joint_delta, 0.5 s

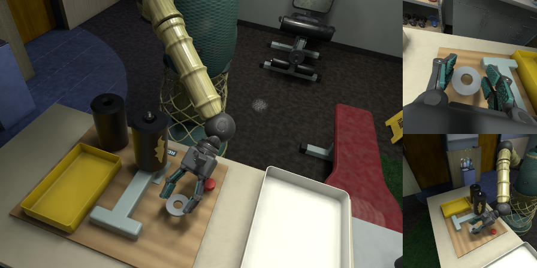R joints 123 -6 33 73 83 56 111, 1016 15 114, 72 -40 -57, -49 -87 -1, 64. Torso joints 537. Camera 1414 43 778, -71 2 -71, -7 99 9

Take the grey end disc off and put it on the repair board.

R448481481477470499546490
